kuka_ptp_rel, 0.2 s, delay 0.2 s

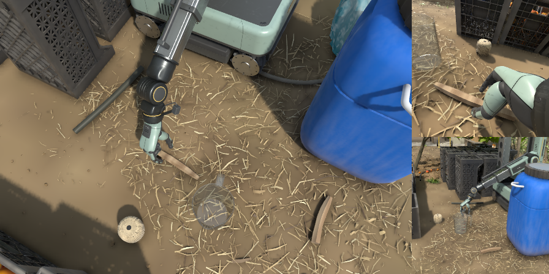R joints 91 62 121 121 25 -32 -4, 108 -666 42, 36 7 -93, -12 -98 -12, 28, tips 15 17 124, 15 76 126, 6 43 74, -10 40 66. Torso joints 28. Camera 407 -966 1040, -18 38 -91, 90 44 0

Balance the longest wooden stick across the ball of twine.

PTP_REL {A1 0.03, A2 -0.32, A3 1.0, A4 1.0, A5 0.25, A6 0.27, A7 -0.31}
GRIP(27.6)
